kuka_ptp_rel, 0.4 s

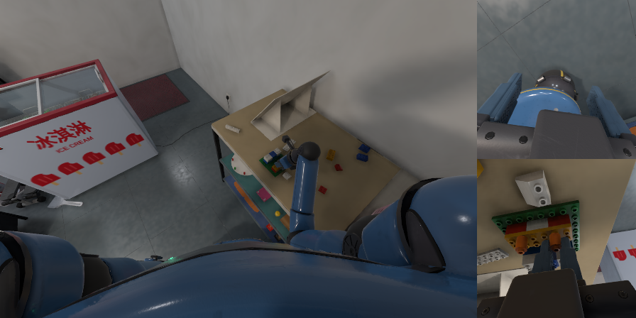R joints 15 2 121 17 -104 142, 485 -255 909, 36 20 -91, -50 87 0, 14. L joints 80 0 47 0 -47 0, 121 452 502, 0 0 -100, 98 -18 0, 94. Torso joints 669. Base. Camera 100 -8 1582, 54 -6 -84, -11 -99 0

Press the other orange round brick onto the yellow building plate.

R: PTP_REL {A1 -0.02, A2 0.07, A3 -1.22, A4 -0.10, A5 0.57, A6 -0.20}
R: GRIP(6.4)
L: PTP_REL {A1 -0.20, A2 -0.10, A3 0.19, A4 -0.11, A5 -0.07, A6 0.27}
